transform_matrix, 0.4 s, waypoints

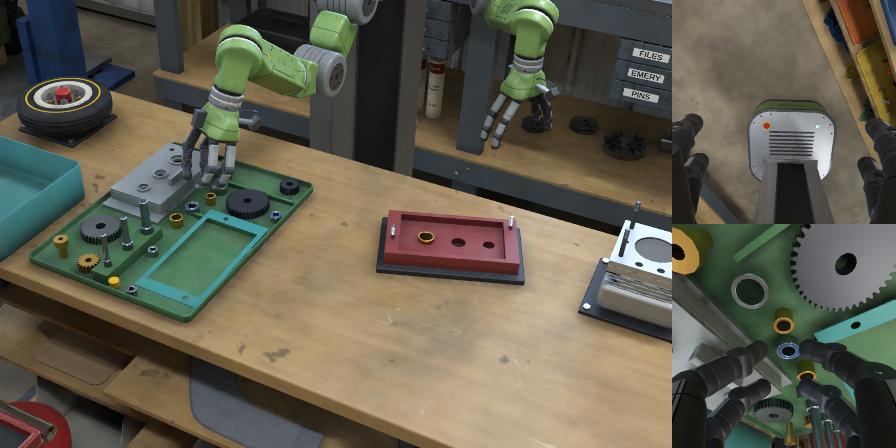R 261 -634 68, 2 -37 -93, 100 3 1, 24, tips 18 -20 147, 18 20 147, -18 20 147, -18 -20 147. L 386 46 31, 0 0 -100, 0 -100 0, 126, tips 18 74 147, 18 -74 147, -18 -74 147, -18 74 147. Base. Camera 1546 -1172 984, -67 44 -60, 54 84 2
right matrix: -0.023 1.000 0.017 0.261 0.927 0.027 -0.374 -0.634 -0.374 0.007 -0.927 0.068; gripper: 0.024; thumb: 0.018 -0.020 0.147; index: 0.018 0.020 0.147; middle: -0.018 0.020 0.147; ring: -0.018 -0.020 0.147
left matrix: 1.000 0.000 -0.001 0.386 0.000 -1.000 0.001 0.046 -0.001 -0.001 -1.000 0.031; gripper: 0.126; thumb: 0.018 0.074 0.147; index: 0.018 -0.074 0.147; middle: -0.018 -0.074 0.147; ring: -0.018 0.074 0.147
base: 0.000 0.000 0.000

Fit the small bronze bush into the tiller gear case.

right matrix: -0.018 1.000 0.008 0.262 0.925 0.020 -0.379 -0.634 -0.379 0.001 -0.925 0.031; gripper: 0.025; middle: -0.018 0.019 0.147; ring: -0.018 -0.019 0.147
left matrix: 1.000 0.000 -0.001 0.386 0.000 -1.000 0.000 0.046 -0.001 0.000 -1.000 0.031
